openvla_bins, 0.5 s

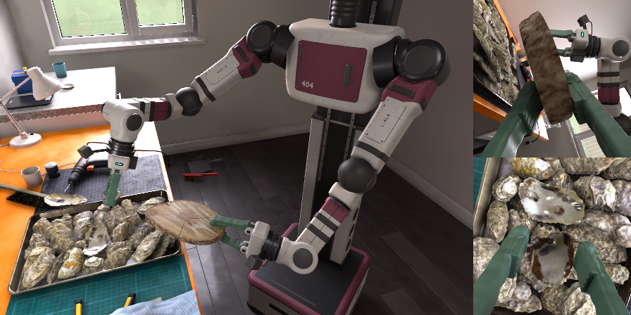R -330 98 866, -29 93 23, -34 -33 88, 46. L -49 164 785, -94 -30 18, 15 -82 -55, 19. Camera 1337, -1 -86 -52

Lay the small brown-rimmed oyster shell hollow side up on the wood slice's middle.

151 111 106 122 59 100 97 128 128 128 128 128 128 2
